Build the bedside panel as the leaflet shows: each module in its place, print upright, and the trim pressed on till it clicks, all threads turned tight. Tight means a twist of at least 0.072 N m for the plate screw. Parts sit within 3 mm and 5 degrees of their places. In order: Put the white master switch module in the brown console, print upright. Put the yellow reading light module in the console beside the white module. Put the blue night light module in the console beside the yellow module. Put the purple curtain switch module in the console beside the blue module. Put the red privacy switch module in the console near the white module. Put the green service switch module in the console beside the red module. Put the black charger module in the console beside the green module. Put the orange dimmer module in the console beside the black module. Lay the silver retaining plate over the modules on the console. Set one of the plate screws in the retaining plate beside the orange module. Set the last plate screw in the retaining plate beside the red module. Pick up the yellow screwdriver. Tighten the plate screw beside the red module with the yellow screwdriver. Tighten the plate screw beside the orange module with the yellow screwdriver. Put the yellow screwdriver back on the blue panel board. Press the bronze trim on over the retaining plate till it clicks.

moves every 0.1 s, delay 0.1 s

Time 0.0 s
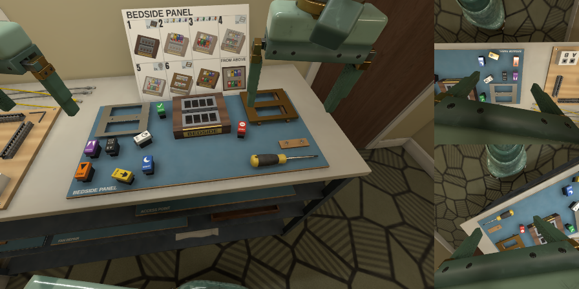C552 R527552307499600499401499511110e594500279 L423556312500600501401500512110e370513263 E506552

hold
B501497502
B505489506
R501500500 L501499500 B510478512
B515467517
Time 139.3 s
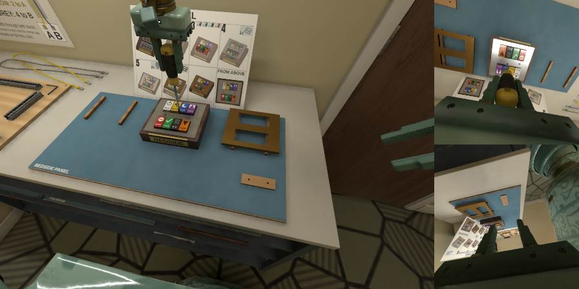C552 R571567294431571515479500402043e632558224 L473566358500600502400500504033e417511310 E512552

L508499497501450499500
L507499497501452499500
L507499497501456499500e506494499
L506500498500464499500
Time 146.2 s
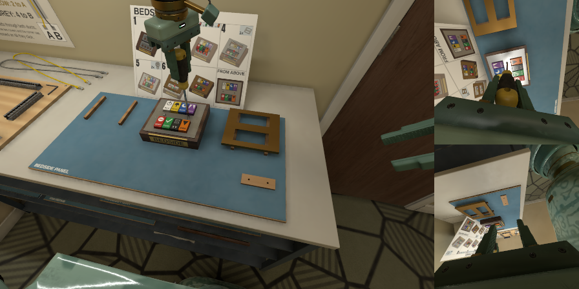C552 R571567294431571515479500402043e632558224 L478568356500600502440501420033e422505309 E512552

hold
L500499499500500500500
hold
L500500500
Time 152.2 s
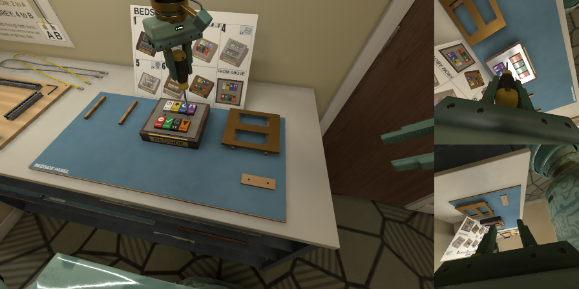C552 R571567294431571515479500402043e632558224 L478568356500600502425501433033e421507310 E512552

L500506499500492500500e497507502
L500504500500522500500
L500502499500546500500
L500503499500556499500
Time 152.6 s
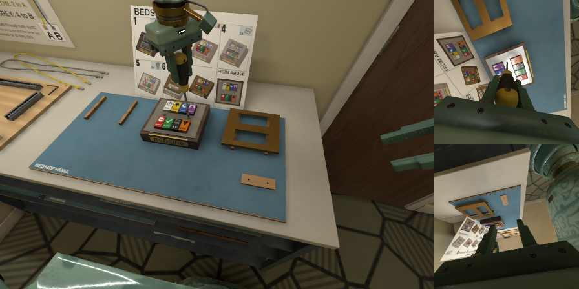C552 R571568295431571515478500402043e632558225 L478570356500600503416501445033e420511311 E512552

L500503500499558499500
L500503500499558500500
L500503499499558500500
L500503499500558500500
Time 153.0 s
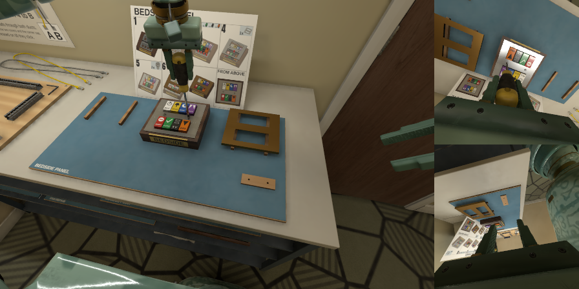C552 R571568295431571515478500402043e632558224 L478570357501600502401501516033e418517313 E512552

L500503499499558500500
L500503499499558500500
L501503499499558500500
L500503499499558500500
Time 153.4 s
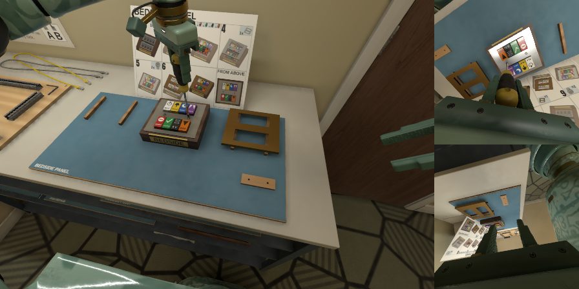C552 R571568295431571515479500402043e632558224 L478570356502600501457500590033e418526315 E512552

L500503499499558499500
L500503499499559499500
L501503499499559500500
L501503498499559500500
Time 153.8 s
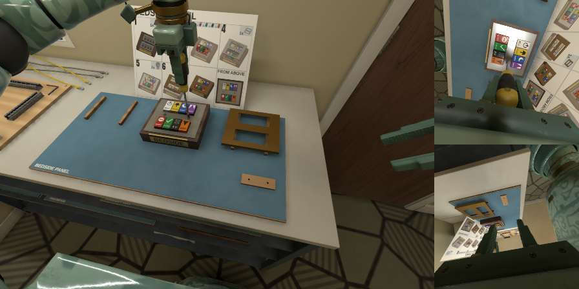C552 R571568295431571515478500402043e633558224 L478570357501600499540500592033e420532316 E512552

L500503498499558499500
L500503498499558499500
L500503499499558499500
L500503499499559499500e502509501
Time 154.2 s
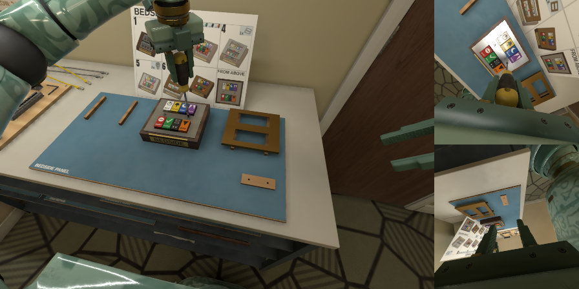C552 R571568295431571515479500402043e633558224 L478570356500600499595501530033e422538317 E512552

L500503499499559499500e501504501
L500503499499558499500e499502500
L500503499499554500500e500501500
L500503499499535500500
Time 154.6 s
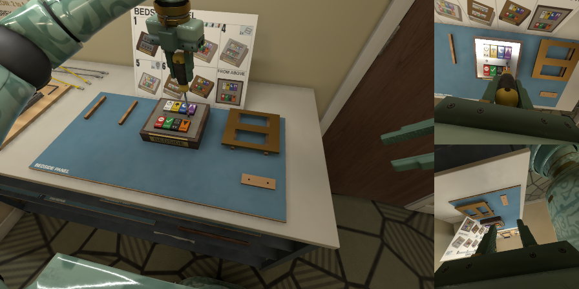C552 R571567295431571515479500402043e633558225 L478570356499600500591501458033e422538317 E512552

L500503499499513499500
L500503499499503499500
hold
L501502499
L501498499
